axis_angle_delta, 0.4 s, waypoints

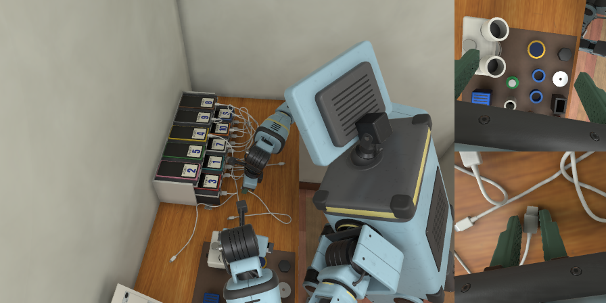R 490 42 22, 21 8 -97, 34 -94 0, 22. L 336 335 278, 11 -40 -91, -97 -25 0, 110. Base. Camera 181 655 1125, 33 -53 -78, -88 -47 -5

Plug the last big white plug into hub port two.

right position: -1.1 -0.4 2.2; rotation: 0.33 -0.94 0.00 13.2; gripper: 2.6
left position: 0.0 0.0 0.0
base: 0.0 0.0 0.0
